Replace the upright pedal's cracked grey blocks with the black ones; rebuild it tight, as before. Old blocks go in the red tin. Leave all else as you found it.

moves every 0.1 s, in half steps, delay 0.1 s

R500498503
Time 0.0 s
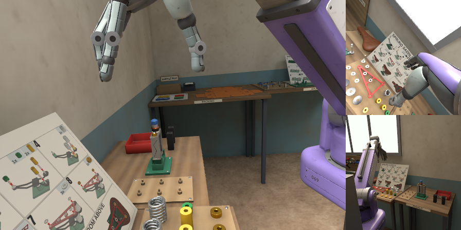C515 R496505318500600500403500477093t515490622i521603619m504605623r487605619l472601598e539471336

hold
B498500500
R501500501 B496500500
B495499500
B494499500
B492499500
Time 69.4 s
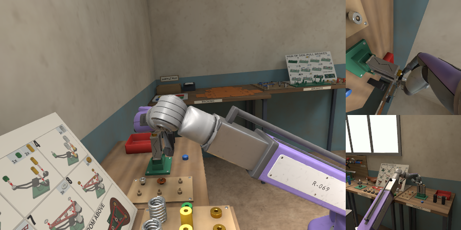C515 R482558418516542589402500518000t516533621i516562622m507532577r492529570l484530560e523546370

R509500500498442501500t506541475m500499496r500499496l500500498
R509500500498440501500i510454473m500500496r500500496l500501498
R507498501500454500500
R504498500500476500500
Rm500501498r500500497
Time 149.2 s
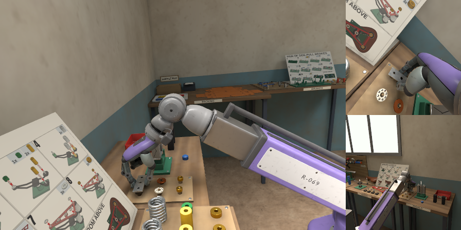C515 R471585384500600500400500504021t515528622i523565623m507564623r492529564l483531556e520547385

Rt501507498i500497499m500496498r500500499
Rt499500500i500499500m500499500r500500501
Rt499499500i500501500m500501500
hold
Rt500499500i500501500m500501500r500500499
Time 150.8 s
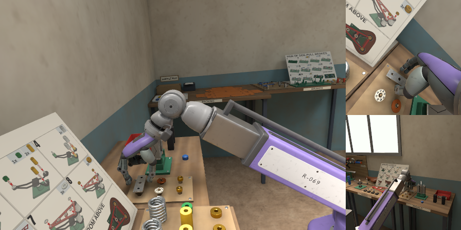C515 R471579385500600500400500504043t515519622i524576623m507577623r492531578l482532570e520542385

R509404522
R519404547500502500500l500500501
R528414569504504498500
R532424582508504498500
R532444578521502498500
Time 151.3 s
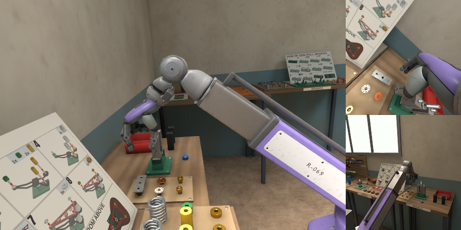C515 R476556399500600503400500506042t515519622i524576623m507577623r492531578l482532570e522523394

R528466566541500497500
R523494551558500496500
R517516539563500496500
R513534527554500496500
R509546513532500497500
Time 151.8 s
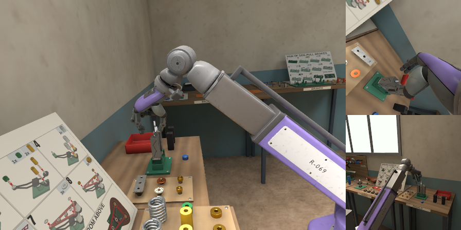C515 R481556410503591541400500506042t515519622i524576623m507577623r492531578l482532570e526525389

R504550504515500499500
R501546502
R500532500
R500516500
hold
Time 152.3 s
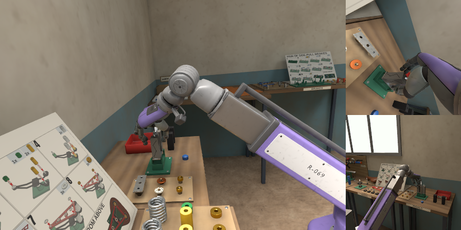C515 R481565411503588547400500506042t515519622i524576623m507577623r492531578l482532570e527534387

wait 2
Rt500504500i500496500m500497500
Rt500506500i500494500m500495500
Ri500494500
Rt500505500i500494500m500495500
Rt500505500i500494500m500495500
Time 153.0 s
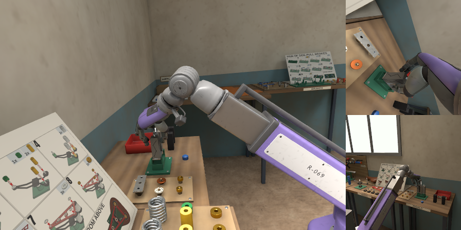C515 R481565411503588547400500506031t515525622i524569623m507572623r492531578l482532570e527534387

Rt500505499i500494499m500495500
Rt500505499i500493499m500495500
Rt500501500i500499500m500495500
Rm500495500
Rt500503499i499499500m499500500
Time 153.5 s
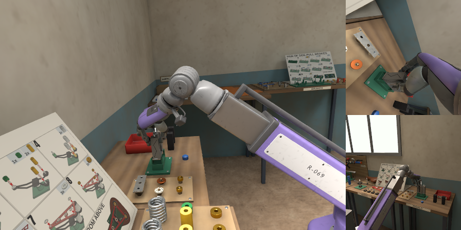C515 R481565411503588547400500506022t515528623i524564623m507565623r492531578l482532570e527534387

Rt501509497i499496499m499498499r500500498l500500499
Rt501514496i499494499m499496498r500499496l501499497
R500490500t501515495i499493498m500493497l502499496
R500474500i499492498m500493497r500499496l502499496
R500452500r500499496l502500496
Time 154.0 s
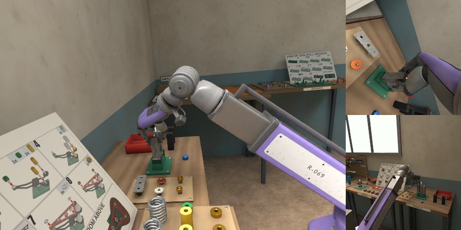C515 R481564411503588547400500506019t515530622i523564623m506564623r492530575l483531567e527533387

R500434500r500499496l501499496
R500418500r500499496l501499496
R502414499r500499496l500499496
R492418506r500499496
R476430514r500499496l500501498
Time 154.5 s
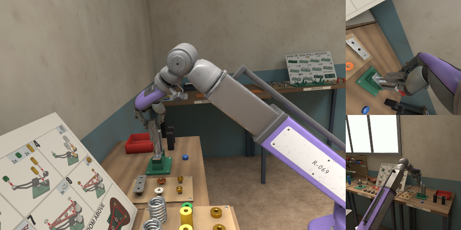C515 R481547411503588547400500506019t515530622i523564623m506564623r492529570l484530560e525516387

R454454534r500499496
R437486558
R437510585500498500500r500500497l500501499
R455520603
R472524614501496502500
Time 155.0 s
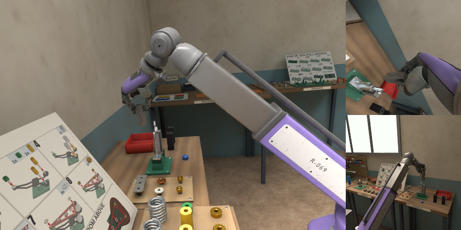C515 R468542426503588547400501505019t515530622i523564623m506564623r492528565l483531557e513511400

R480524617
R481524619501496502500r499501498
R479522620
R478524618501498502500
R478524618501498502500
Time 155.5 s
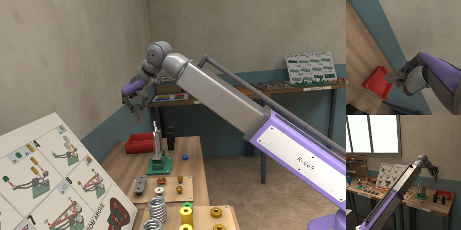C515 R463547452502588547400501503019t515530622i523564623m506564623r492529564l483531557e508516426

R482534603
R488550580500498500500
R492560546
R497558521501498502500
R500542504
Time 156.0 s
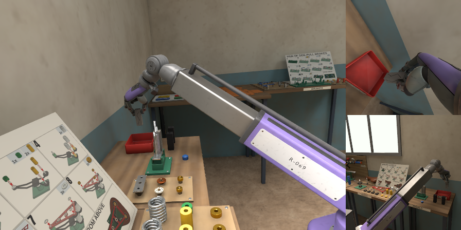C515 R459558472501589546400500501019t515530622i523564623m506564623r492529564l483531557e505526441

hold
hold
hold
hold
Rt500513496
R505508497
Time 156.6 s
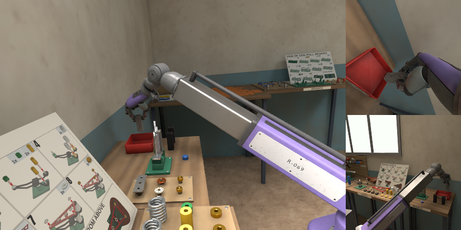C515 R459562472500588547400500501019t514530622i523564623m506564623r492529564l483531557e506529441

R512528492500502500500
R513544491
R512552492
R504548496
R504538498
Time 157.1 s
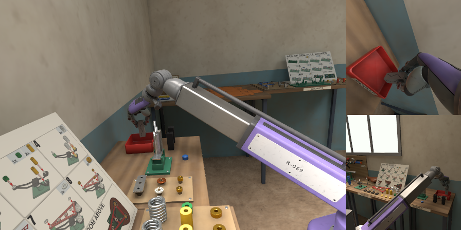C515 R461571471500588547400500502019t514530622i523564623m506564623r492529564l483531557e508538439

R502524499
R502518499
R500512500
hold
hold
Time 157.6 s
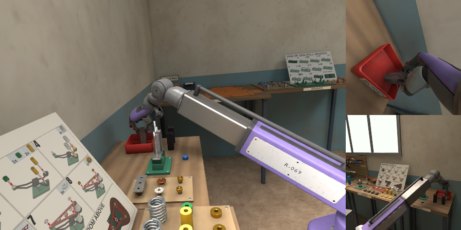C515 R461577471500588547400500501019t514530622i523563623m506564623r492529564l483531557e508542439

hold
Rt501507498i500496499m500496499r500500499
Rt500500499i500499500m500499500r500500499
Rt500499500i500501500m500501500r499500500
Rr499500500
Rt500501500i500501500m500501500r500500499
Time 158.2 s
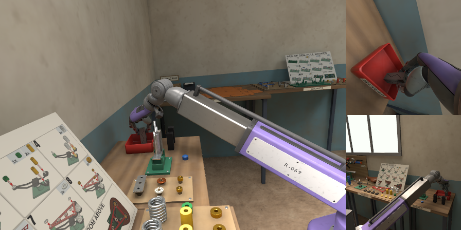C515 R461577471500588547400500501023t514527622i524565623m506566623r491529565l483531557e508542439

Rt500499500i500502500m500502500r500500499
Rt500496500i500505500m500505500r500500501l500500501
Rt501492500i500509500m500508500r500500503l499501504
Rt501492500i500509500m500508500r500502509l500500506
Rt501495500l500500510
Rr500502508l500501507
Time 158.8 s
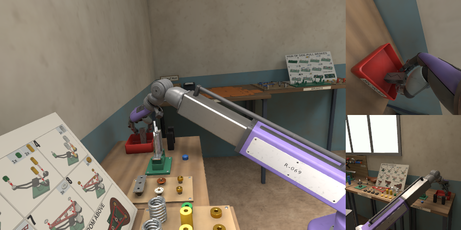C515 R461577471501588547400500501040t514520622i524574623m506575623r492530571l482531562e508542439

Rl500501506
R502488499l500501504
R502468499r500500502l500500503
R506450495
R513440491500502500500
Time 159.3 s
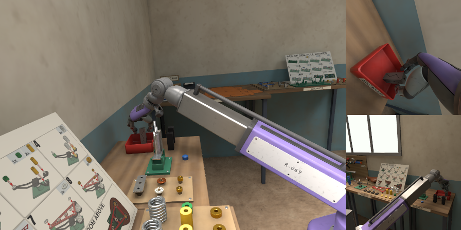C515 R462573471501588547400500501042t515519622i524576623m506576623r492531578l482532570e509538439

R536448478
R564470462500504500500
R585488447
R592498443500504500500
R589500445
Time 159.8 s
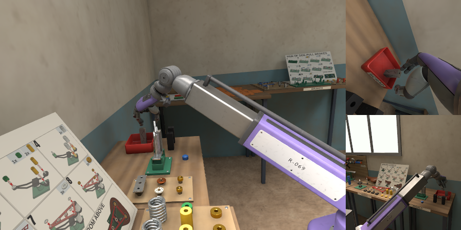C515 R474565463501588547400499504042t515519622i524576623m506576623r492531578l482532570e522533430

R579502452499504498500
R562508463
R541516475
R522518487
R508510494
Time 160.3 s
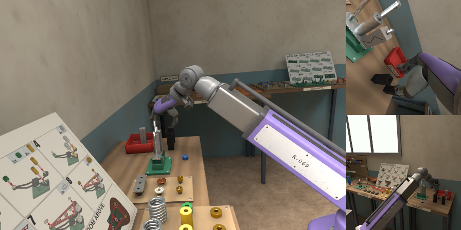C515 R490568453502588547400500506042t515519622i524576623m506576623r492531578l482532570e535536422

hold
hold
hold
R504514498
R506528495
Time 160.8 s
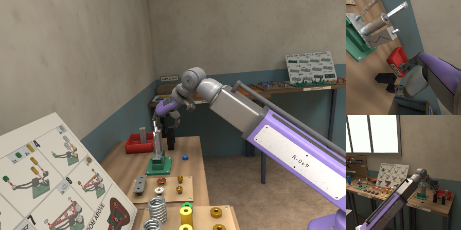C515 R490569453503589546400500506042t515519622i524576623m506576623r492531578l482532570e535537421

R506536495
R503534496
R501530497
R502526499
hold
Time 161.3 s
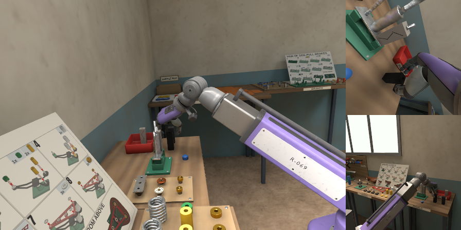C515 R491577452503588546400500506042t515519622i524576623m506576623r492531578l482532570e536544420

R500506500
hold
R500500500502500499500
hold
hold
hold
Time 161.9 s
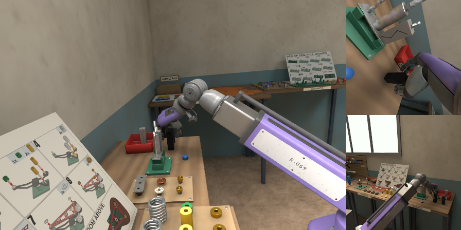C515 R491578452503588547400500506042t515519622i524576623m506576623r492531578l482532570e536545420

Rt500504500i500497500m500496500
Rt500505500i500495500m500495500
Rt500505500m500495500
Rt500504500i500495500m500495500
Rt500504500i500495500m500495500
Rt500504500i500495500m500495500
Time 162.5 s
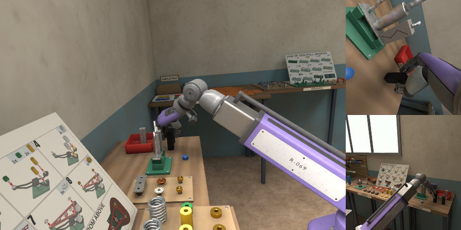C515 R491578452503588547400500506028t515525622i524569623m506568623r492531578l482532570e536545420

Rt500504500i500495500m500495500
Rt500505500i500495500m500495500
Rt500502500i500495500m500495500
Rt500503499i500499500m500499499
Rt501509497i499497499m500497498r500500498l501500499
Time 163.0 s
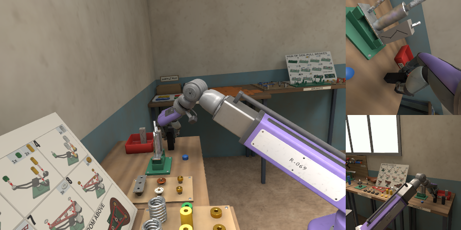C515 R491578452503588547400500506021t515527623i524563623m506563624r492531578l482532570e536545420

Rt502514495i499495499m500495497r500499496l501499496
R500490500t502515495i499493498m499493497r500499496l502499496
R500472500m499492497r500499496l502499496
R500446500t501513496r500499496l501500496
R500420500r500499496l501499496
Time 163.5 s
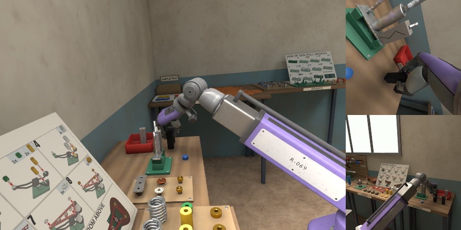C515 R491575452503588547400500506019t515530621i524564623m506563623r492530574l484531565e536541420

R500402487m500493498r500499496l501499496
R501396466r500499496l501500496
R501404439r500499496
R498418416r500499496
R499434403r500500496l500500498
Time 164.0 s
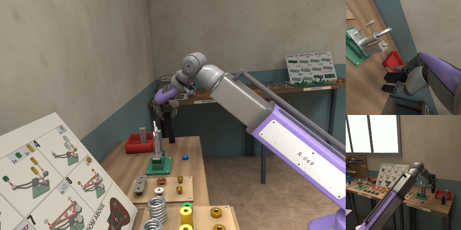C515 R491552444503588547400500506019t515529622i524564623m506563623r492528568l484531559e535521412

R498440396
R495450391498500501500
R491468388t500513496r500500497
R477486400
R460496428
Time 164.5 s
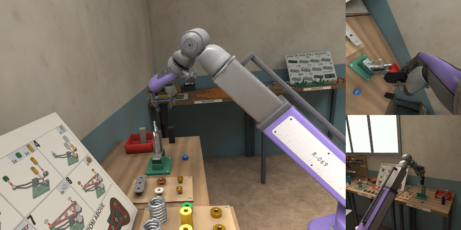C515 R490541418503588547400500506019t515529622i524563623m506563623r492528565l484530557e533513391

R454504461
R463508485
R479510499
R490508503
hold
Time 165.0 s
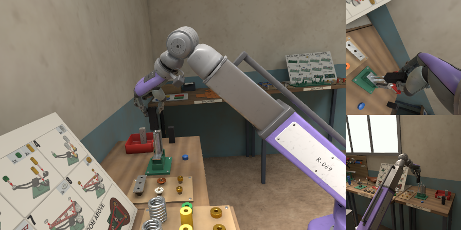C515 R481542411503588547400500506019t515529622i524563623m506563623r492528565l484530556e526513387

R498502501
hold
hold
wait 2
R501502502
R499504503
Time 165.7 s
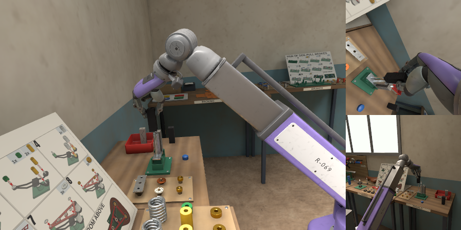C515 R481543411503588547400500506019t515529622i524563623m506563623r492528565l484530556e526514387

R499506503
R501506502
R503508501
R502508499
R500508500
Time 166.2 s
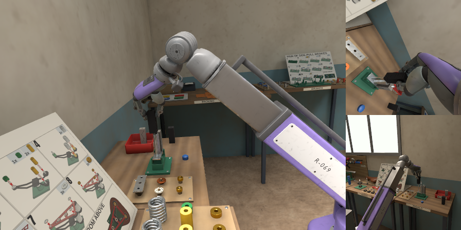C515 R481545411503588547400500506019t515529622i524563623m506563623r492528565l484530556e526516387

R500506500
Rt502513497m499492497r499501498
hold
hold
hold
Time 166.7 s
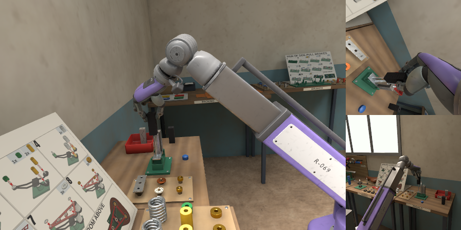C515 R481546411503588547400500506019t515529622i524563623m506563623r492529565l483530556e526517387

R500514500
R502532499
R502548499
R502554499
R500558500
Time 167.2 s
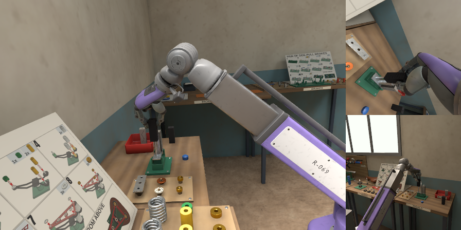C515 R481554411503588547400500506019t515529622i524563623m506563623r492529565l483530556e526524387

R500554500
R500544500
R502534499
R500524500
R500518500
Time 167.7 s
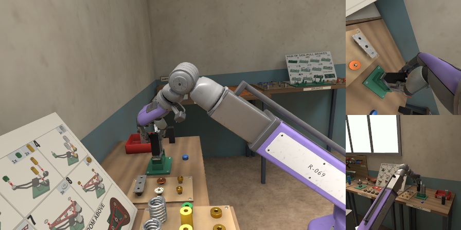C515 R481564411503588547400500506019t515529622i524563623m506563623r492529565l483530556e527533386

hold
hold
hold
Rt501510497i499495500m500494498l500500501
Rt500503499i500498500m500498499r500500499l500500501
Rt500499500i500500499m500501500r500500501l501500500
